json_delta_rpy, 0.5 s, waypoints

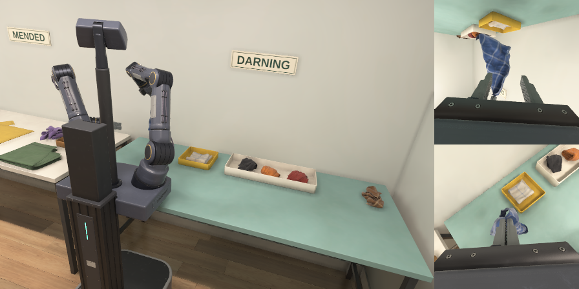R 486 43 425, 47 -33 -82, -57 -82 0, 2. L 397 245 255, 57 -80 -18, 81 58 0, 54. Base. Camera -972 -731 861, 89 23 -40, 28 -96 8

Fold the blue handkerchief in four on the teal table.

{"right": {"position": {"x": 0.1, "y": 0.1, "z": -0.2}, "grip": 0.03}, "left": {"position": {"x": 18.9, "y": -45.0, "z": -14.9}, "rotation": {"roll": 0.2, "pitch": 0.5, "yaw": 4.2}, "grip": 0.45}, "base": {"forward": -0.1, "left": 0.1, "turn_left": 0.0}}
